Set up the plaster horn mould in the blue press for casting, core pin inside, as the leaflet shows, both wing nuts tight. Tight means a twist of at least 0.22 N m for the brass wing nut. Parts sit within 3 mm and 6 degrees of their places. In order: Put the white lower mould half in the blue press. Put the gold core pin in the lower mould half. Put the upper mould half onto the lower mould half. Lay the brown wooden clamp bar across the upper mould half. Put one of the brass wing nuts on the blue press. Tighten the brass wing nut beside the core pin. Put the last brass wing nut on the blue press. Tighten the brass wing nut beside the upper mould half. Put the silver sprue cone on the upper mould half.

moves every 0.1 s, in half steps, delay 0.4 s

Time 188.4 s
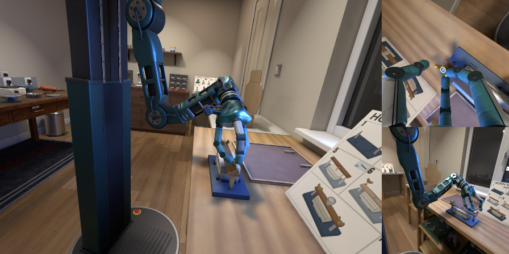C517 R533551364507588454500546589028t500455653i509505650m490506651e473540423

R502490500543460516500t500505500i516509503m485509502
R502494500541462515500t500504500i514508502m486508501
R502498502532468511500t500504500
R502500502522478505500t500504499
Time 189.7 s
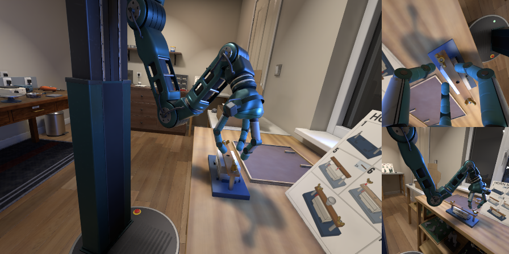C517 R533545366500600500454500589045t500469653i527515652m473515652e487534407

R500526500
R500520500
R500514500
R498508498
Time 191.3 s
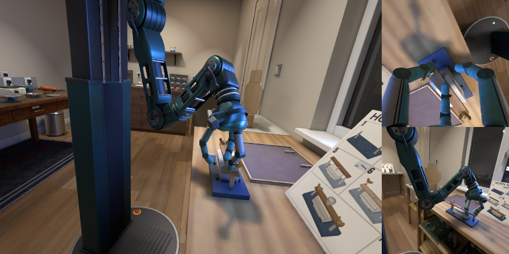C517 R525553366500600500454500589047t500466653i527515652m473515652e476538412

R536500499t500502499
R533500485
R525500473t500498500
R513500466t500496501
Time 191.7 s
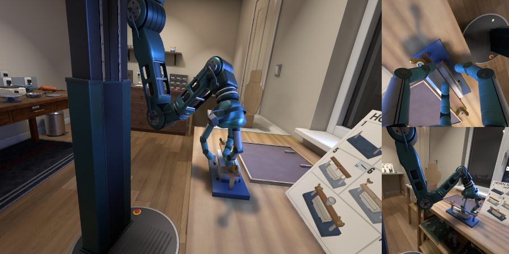C517 R526553372500600500455500589045t500469652i527515652m473515652e477539415

R499500464t500495502
R485502469t500494502
R471502475t500493502
R461500485
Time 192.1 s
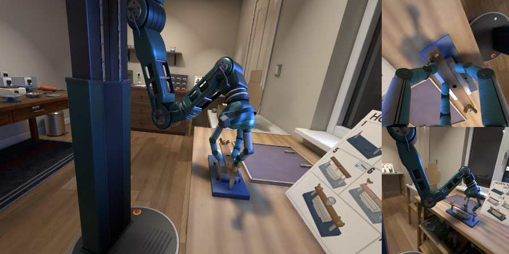C517 R533553370499600500455500589042t500474651i527515652m473515652e481537412

R460500501
R465500515
R477500527t500502500
R487500532t500504499
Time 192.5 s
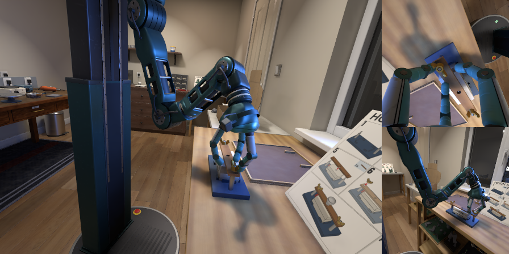C517 R531553364500600500454500589046t500468652i527515652m473515652e481537410

R501502536t500505499
R513502534t500506499
R527500523t500506499
R534498513t500505499
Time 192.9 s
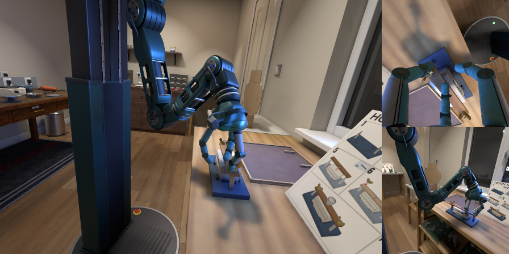C517 R525553366500600500454500589049t500464654i527515652m473515652e476538412

R538498499t500504499
R535500485
R525500473t500499500
R513500466t500496501
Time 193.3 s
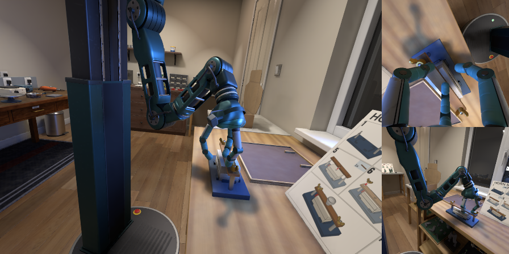C517 R526553372499600500455500589046t500468653i527515652m473515652e476539415

R497500464t500495501
R485502467t500494501
R473502475t500493502
R461502485t500494502
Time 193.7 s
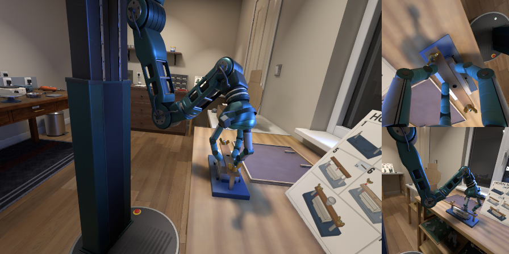C517 R533553370499600500455500589042t500474651i527515652m473515652e481537412

R460500501
R465500515
R475500527
R487502534t500503499
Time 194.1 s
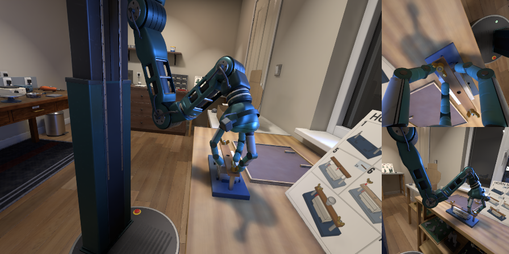C517 R531553364500600500454500589045t500469652i527515652m473515652e481537410

R501500536t500505499
R513500532t500507498
R527500523t500507498
R534500513t500506498
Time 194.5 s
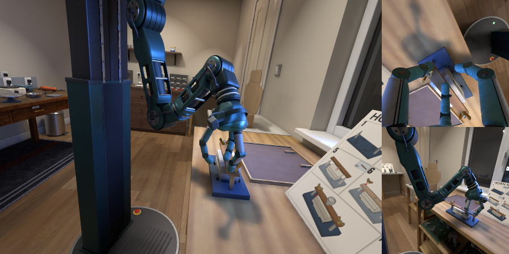C517 R525553365500600500454500589049t500464654i527515652m473515652e476538412

R538500499
R533500485t500501500
R523500473t500498501
R513500466t500496502
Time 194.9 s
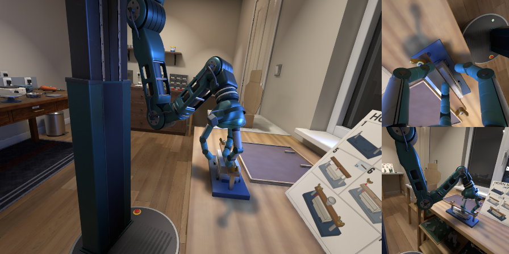C517 R526553372499600500455500589046t500468652i527515652m473515652e476539415

R499500464t500494502
R485500469t500493502
R473502475t500493502
R463502485t500495502
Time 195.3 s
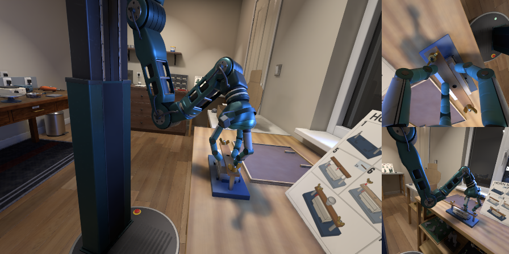C517 R532553370499600500455500589042t500474650i527515652m473515652e481537412

R460502499t500497501
R463500515
R475500527t500502499
R487500534t500504499
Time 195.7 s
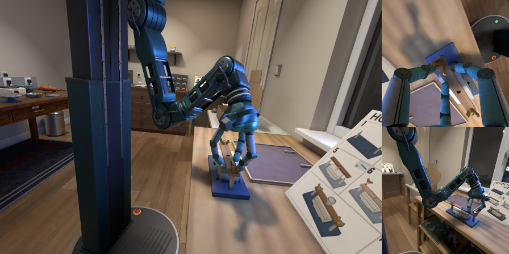C517 R531553364500600500454500589045t500469652i527515652m473515652e481537410

R501502534t500505499
R513502532t500506499
R527500523t500507498
R534498513
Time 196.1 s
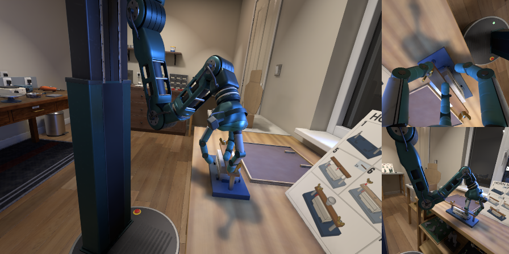C517 R525553366500600500454500589049t500463654i527515652m473515652e476538412

R538498499t500504499
R534500487
R525500473t500499501
R513500468t500496501
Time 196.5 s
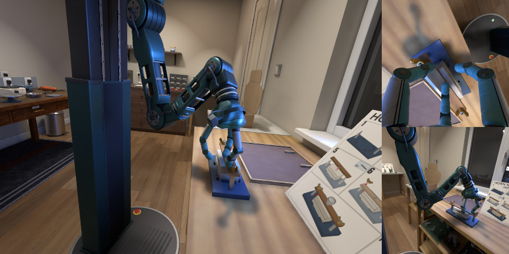C517 R526553372499600500455500589046t500468653i527515652m473515652e476539415

R505500476t500495501
R502502490t500493501
Rt500493502
Rt500494502
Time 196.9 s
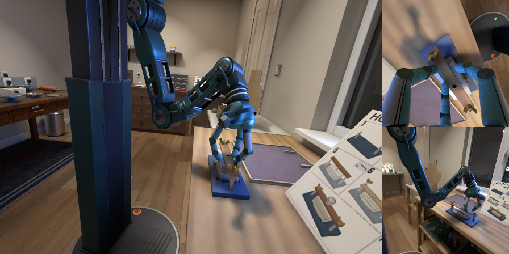C517 R533553370499600500455500589042t500474651i527515652m473515652e481537412

R498500498t500495501
R498500494t500496501
R496500490
R495500486
